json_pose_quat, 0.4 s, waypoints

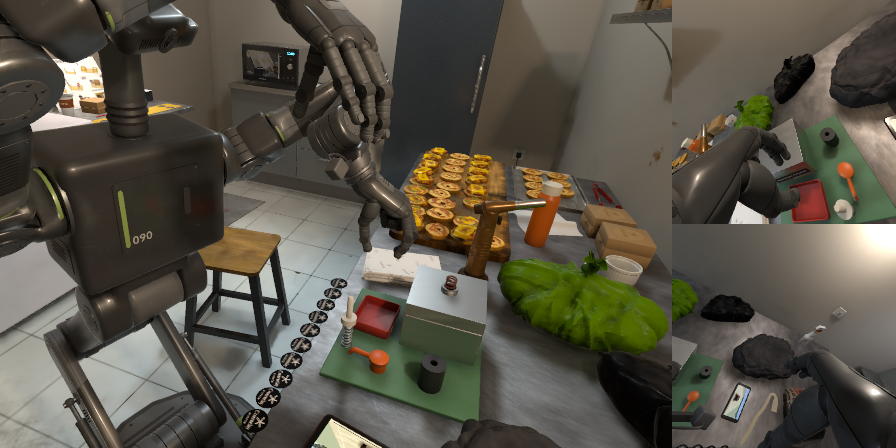R 434 45 501, 0 0 -100, 100 0 0, 96, tips 15 -12 123, 21 106 124, 4 106 125, -13 107 122, -28 104 102. L 416 233 239, 0 -1 -100, -86 -50 0, 39, tips 15 -20 125, 23 -74 125, 7 -74 126, -10 -40 66, -21 -39 59. Base. Camera 716 -326 606, -53 71 -46, 78 62 7
{"right": {"position": [0.434, 0.045, 0.501], "rotation": [0.001, -0.707, -0.707, 0.001], "gripper": 0.096, "thumb": [0.015, -0.012, 0.123], "index": [0.021, 0.106, 0.124], "middle": [0.004, 0.106, 0.125], "ring": [-0.013, 0.107, 0.122], "little": [-0.028, 0.104, 0.102]}, "left": {"position": [0.416, 0.233, 0.239], "rotation": [0.002, 0.867, -0.498, 0.001], "gripper": 0.039, "thumb": [0.015, -0.020, 0.125], "index": [0.023, -0.074, 0.125], "middle": [0.007, -0.074, 0.126], "ring": [-0.010, -0.040, 0.066], "little": [-0.021, -0.039, 0.059]}, "base": [0.000, 0.000, 0.000]}

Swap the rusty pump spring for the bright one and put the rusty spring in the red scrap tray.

{"right": {"position": [0.435, 0.045, 0.501], "rotation": [0.000, -0.707, -0.707, 0.001]}, "left": {"position": [0.476, 0.312, 0.228], "rotation": [0.001, 0.845, -0.534, 0.001], "thumb": [0.015, -0.020, 0.124], "middle": [0.007, -0.073, 0.126]}, "base": [0.001, 0.000, 0.000]}
